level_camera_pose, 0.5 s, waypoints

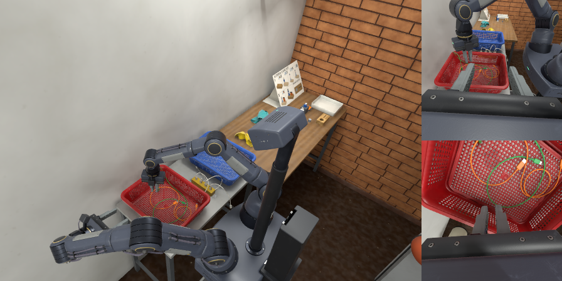R -221 1174 938, -1 100 -1, 100 0 -10, 13. L -303 984 642, 60 26 76, 78 3 -63, 60. Base. Camera 2157, 4 66 75, 100 -6 0
R445794484499600499600500490013 L424746411560526576578503437060 B500500500

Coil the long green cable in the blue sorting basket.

R440816481500600500600500495013
